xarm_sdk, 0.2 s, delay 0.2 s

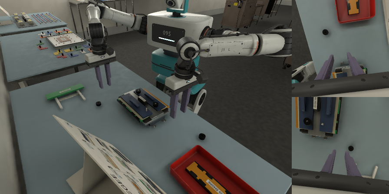R 494 -118 959, 0 0 -100, 98 -22 0, 32. L 439 272 958, 0 0 -100, 97 -22 0, 47. Base. Camera 915 506 1404, -62 -52 -59, -65 76 0
right.set_servo_cartesian([494.3, -118.4, 958.7, -180.0, 0.1, 77.3])
right.set_gripper_position(211)
left.set_servo_cartesian([439.4, 271.7, 958.3, 179.9, 0.0, 77.1])
left.set_gripper_position(314)
base.move(0.0, 0.0, 0.0)

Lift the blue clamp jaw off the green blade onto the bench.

right.set_servo_cartesian([476.9, -7.9, 961.6, -180.0, 0.1, 77.3])
left.set_servo_cartesian([439.5, 272.3, 958.0, 179.8, 0.0, 77.1])
